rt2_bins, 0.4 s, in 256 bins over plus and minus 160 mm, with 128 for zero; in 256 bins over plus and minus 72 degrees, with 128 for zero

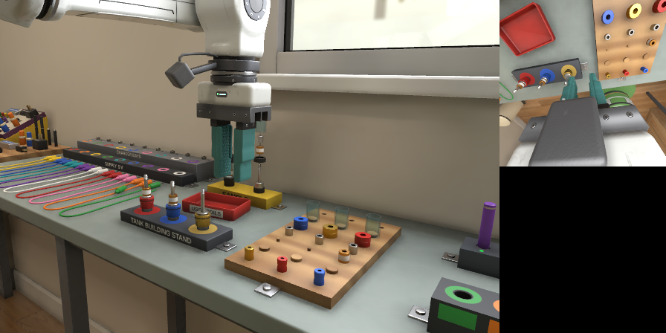R 676 291 113, -1 0 -100, 7 -100 0, 26. Base. Camera 277 -80 246, 74 63 -23, 65 -76 2

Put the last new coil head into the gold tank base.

0 145 55 114 128 128 128 184 128 128 128
